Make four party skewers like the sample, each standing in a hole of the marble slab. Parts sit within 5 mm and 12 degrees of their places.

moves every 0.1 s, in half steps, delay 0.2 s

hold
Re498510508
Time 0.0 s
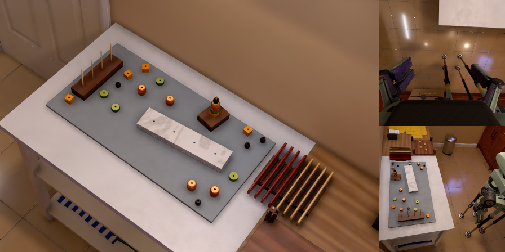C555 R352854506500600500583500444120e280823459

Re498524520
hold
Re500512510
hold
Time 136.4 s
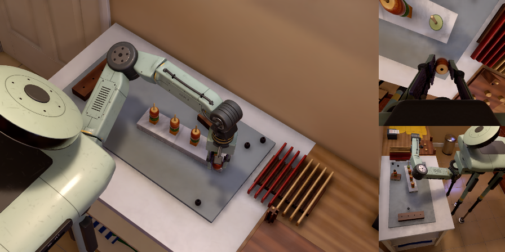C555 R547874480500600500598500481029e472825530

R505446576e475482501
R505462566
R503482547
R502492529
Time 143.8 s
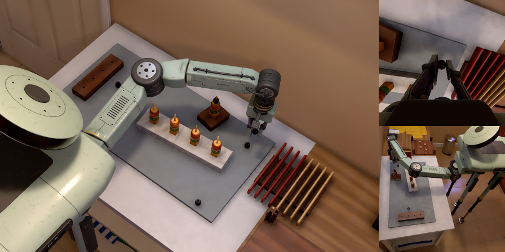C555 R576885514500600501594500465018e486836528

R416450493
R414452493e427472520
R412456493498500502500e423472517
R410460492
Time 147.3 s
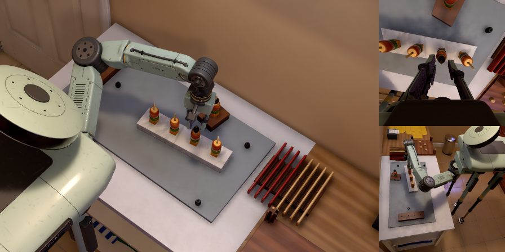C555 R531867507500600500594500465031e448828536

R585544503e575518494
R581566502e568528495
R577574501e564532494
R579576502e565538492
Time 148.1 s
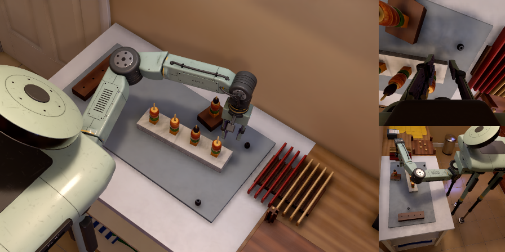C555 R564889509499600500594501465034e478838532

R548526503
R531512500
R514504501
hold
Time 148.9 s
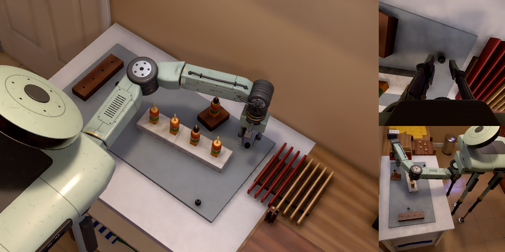C555 R575896509500600500594500465034e487841528

R500520500
R498536500
R498538500
R500524500
R500512500
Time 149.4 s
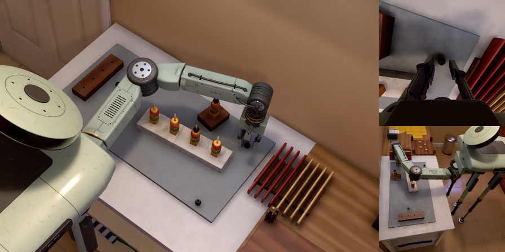C555 R575900509500600500594500465034e487844529

hold
hold
hold
R500498500500500500482
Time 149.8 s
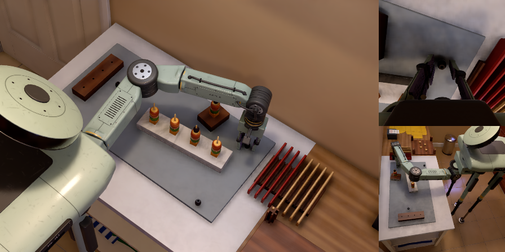C555 R575903509500600500594500465034e487845529

hold
R500500500
hold
hold
hold
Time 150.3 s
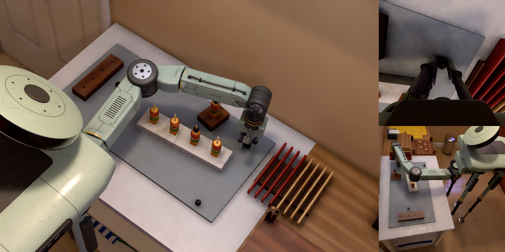C555 R575903509500600500594500465018e487845529

R500494500
R500484500
R498464498
R495442497e497468495
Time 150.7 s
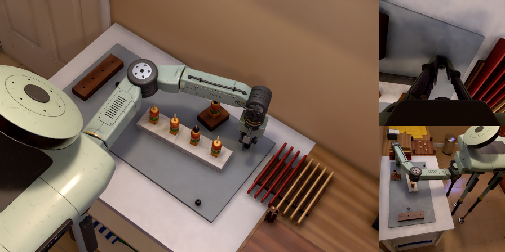C555 R575901509500600500594500465018e487845529

R485426495e486458497
R469418490e475454501
R456418485e466456506
R449422482e462460507
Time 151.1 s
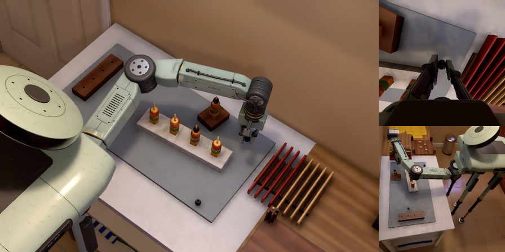C555 R571886508500600500594500465018e484837529

R441428478e458462508
R437434477e456466507
R437442477e454470507
R439456478e458476506
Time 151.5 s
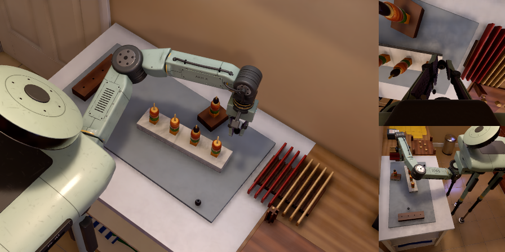C555 R559871503501600501594500465018e475828530

R451472482
R466488487
R481496492
hold
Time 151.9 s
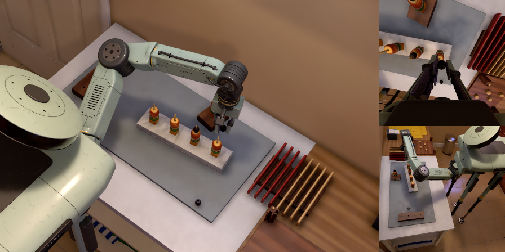C555 R549864499501600501594500465018e467824532

R498500500
hold
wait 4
R497516493
R496532489
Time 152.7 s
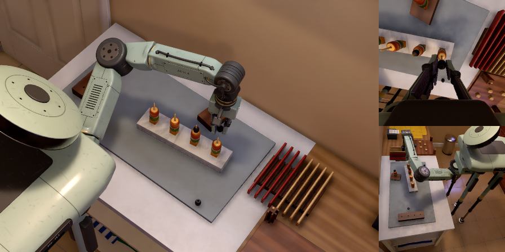C555 R548864499500600500594500465018e467824532

R498538491
R498534498
R500540500
R500548500e496518507
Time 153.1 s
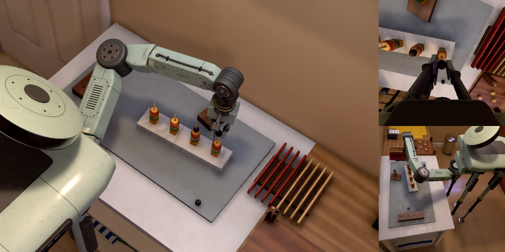C555 R547870497500600500594500465018e467828533

R500538500e497512505
R500518500500500500511e497506504
hold
R500502500
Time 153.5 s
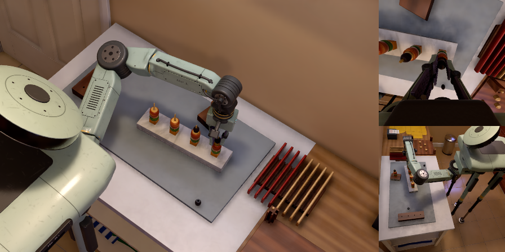C555 R547878497500600500594500465018e466831534

hold
hold
hold
R499488496
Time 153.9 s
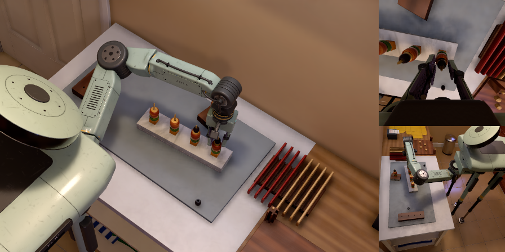C555 R547879497500600500594500465029e466831534

R496480489500500500505
R489490465
R481514441
R476532426e509500498
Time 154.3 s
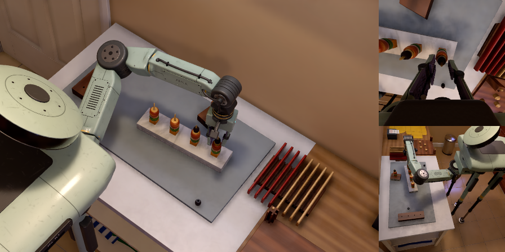C555 R546876494500600500594500465034e467830534

R473540421e515500495
R473542421e520500494
R473544421498500500500
R473542421
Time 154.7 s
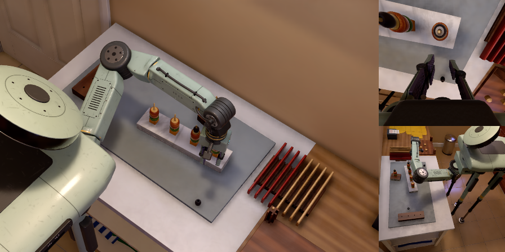C555 R541884477500600501594500465034e470829533

R473542421
R476536428
R479528441
R485516460
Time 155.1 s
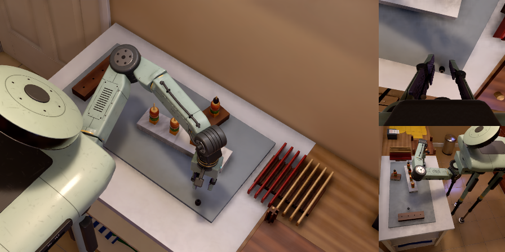C555 R535893460500600500594500465034e478831530

R491508474e514494491
R496504487
hold
hold
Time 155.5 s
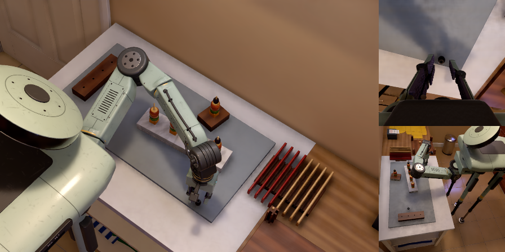C555 R533895454500600500594500465034e482830528

hold
R500518502
R499536504
R500538502
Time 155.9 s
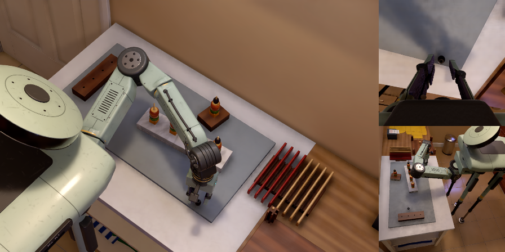C555 R533897454500600500594500465034e482831528

R500524500
R500510500
hold
hold
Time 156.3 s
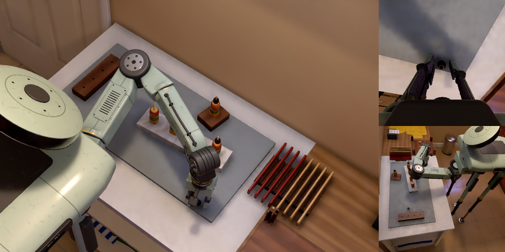C555 R533903455500600500594500465034e482834529

R500500500500500500482
hold
hold
hold
hold
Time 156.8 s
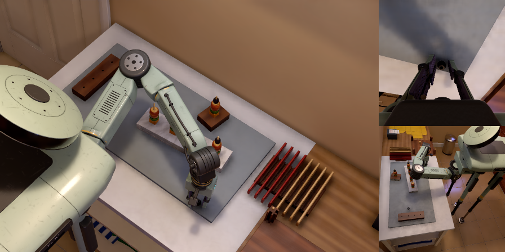C555 R533903455500600500594500465022e482834529

hold
R500494502
R500482502
R498464512
